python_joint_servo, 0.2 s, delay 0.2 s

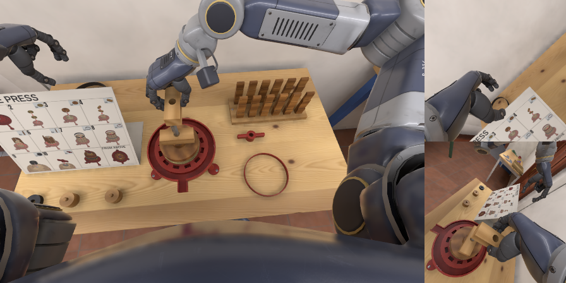R joints 23 95 -83 101 103 -60 -12, 379 67 307, 0 -1 -100, 2 100 -1, 32, tips 15 24 124, 24 71 125, 6 72 125, -10 42 56, -22 42 51. L joints 78 68 -53 110 72 -84 6, 470 340 354, 17 -4 -98, -96 21 -17, 52, tips 15 -13 124, 24 -80 126, 6 -80 125, -10 -40 66, -21 -39 60. Torso joints 642. Base. Head -5 65. Camera 94 -4 681, 42 -4 -91, -9 -100 0
right.servo_j([0.395, 1.659, -1.449, 1.757, 1.799, -1.043, -0.201])
right.gripper.move(0.032)
right.move_thumb(0.015, 0.024, 0.124)
right.move_index(0.024, 0.071, 0.125)
right.move_middle(0.006, 0.072, 0.125)
right.move_ring(-0.010, 0.042, 0.056)
right.move_little(-0.022, 0.042, 0.051)
left.servo_j([1.359, 1.194, -0.926, 1.922, 1.258, -1.463, 0.110])
left.gripper.move(0.052)
left.move_thumb(0.015, -0.013, 0.124)
left.move_index(0.024, -0.080, 0.126)
left.move_middle(0.006, -0.080, 0.125)
left.move_ring(-0.010, -0.040, 0.066)
left.move_little(-0.021, -0.039, 0.060)
torso.move(0.642)
base.move(0.000, 0.000, 0.000)
head.move(-0.089, 1.135)

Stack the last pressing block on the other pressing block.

right.servo_j([0.364, 1.657, -1.478, 1.818, 1.768, -0.997, -0.153])
right.gripper.move(0.017)
right.move_thumb(0.018, 0.051, 0.115)
right.move_index(0.022, 0.057, 0.122)
right.move_middle(0.005, 0.058, 0.121)
right.move_ring(-0.011, 0.042, 0.056)
right.move_little(-0.022, 0.042, 0.050)
left.servo_j([1.357, 1.199, -0.922, 1.921, 1.261, -1.466, 0.113])
torso.move(0.640)
